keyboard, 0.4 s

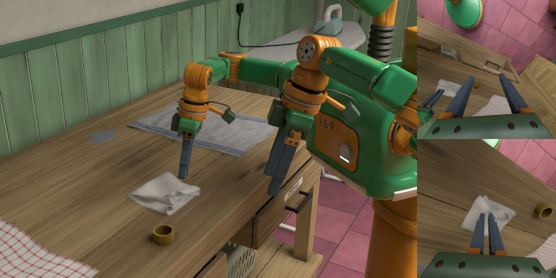R -58 544 1017, -16 98 -8, -18 -11 -98, 8. L 110 414 753, -26 96 1, -3 0 -100, 60. Camera 1451, 0 41 91, 100 0 0

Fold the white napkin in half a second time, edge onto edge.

R> f21 w2 k1 e7 l1
